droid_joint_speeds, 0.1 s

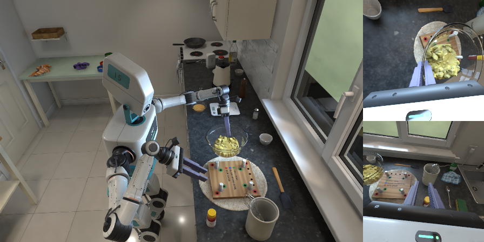R joints 94 72 -47 140 -102 93 59, 440 -259 1216, 81 7 -58, 9 -100 0, 31. L joints 77 41 -48 88 -92 97 43, 554 184 1080, 20 -40 -89, -4 -91 40, 8. Torso joints 374. Base. Camera 477 -928 2019, -14 78 -61, 99 15 -4

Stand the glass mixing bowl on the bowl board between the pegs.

[0.00, 0.00, 0.00, 0.00, 0.00, 0.00, 0.00, 0.75, 0.16, -0.42, -0.22, 0.02, -0.33, -0.12, 0.76, 1.00, 0.000, 0.000, 0.000, 0.00]
